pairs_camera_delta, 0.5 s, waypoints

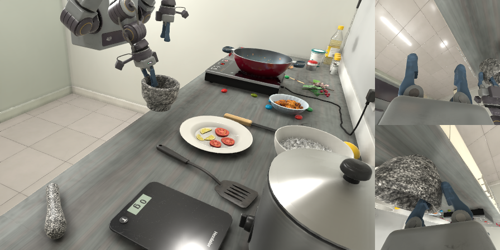R -126 -150 952, 26 84 48, -60 -25 76, 14. L -94 -373 1141, -12 89 44, 26 45 -85, 72. Base. Camera 468, 10 -87 -48

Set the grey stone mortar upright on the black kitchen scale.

R: position x=+2 y=-5 z=-7 rotation rx=-1.3 ry=+0.4 rz=-1.0 grip=-14 | L: position x=+0 y=+0 z=-1 | base forward=+1 left=-3 turn_left=+0.0
